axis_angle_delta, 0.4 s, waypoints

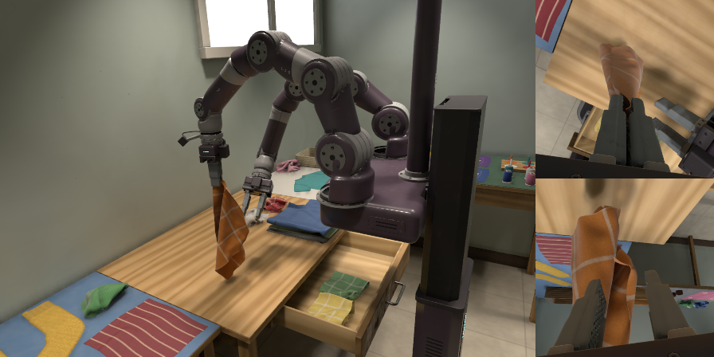R 444 52 998, -12 71 -70, -94 -30 -14, 40. L 487 153 1138, 1 0 -100, 32 -95 0, 7. Base. Camera -225 917 1485, 53 -78 -32, -84 -54 -7

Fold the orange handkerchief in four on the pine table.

right position: 0.0 0.3 0.0; rotation: 0.58 -0.68 0.44 0.2
left position: 0.2 0.0 0.0; rotation: -0.01 0.04 -1.00 2.8; gripper: 0.5
base: 0.0 0.0 0.0
